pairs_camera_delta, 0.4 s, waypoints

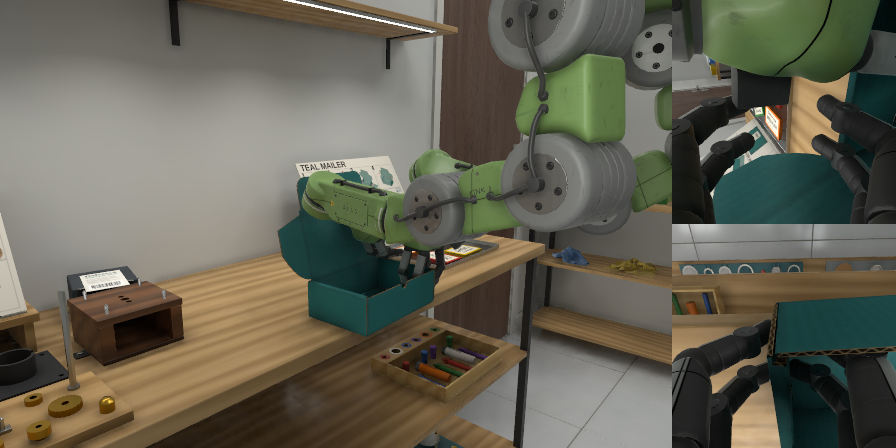R 182 137 1054, -5 96 26, -69 15 -70, 3, tips 18 -11 143, 18 7 142, -18 9 143, -18 -10 143. L 137 27 1091, 62 32 71, -31 94 -15, 50, tips 18 33 147, 18 -33 147, -18 -33 146, -18 32 146. Base. Camera 377, -1 -98 -20

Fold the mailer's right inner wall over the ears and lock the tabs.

R: position x=+1 y=+2 z=+1 rotation rx=+0.0 ry=+0.2 rz=+0.0 grip=-3 thumb thumb_x=+0 thumb_y=+22 thumb_z=-12 index index_x=+0 index_y=-33 index_z=-22 middle middle_x=+0 middle_y=-33 middle_z=-22 ring ring_x=+0 ring_y=+32 ring_z=-20 | L: position x=+9 y=+21 z=+13 rotation rx=+0.1 ry=-0.3 rz=+0.2 grip=+1 thumb thumb_x=+0 thumb_y=+0 thumb_z=+0 middle middle_x=+0 middle_y=+0 middle_z=+0 ring ring_x=+0 ring_y=+0 ring_z=+0 | base forward=+0 left=+0 turn_left=+0.0
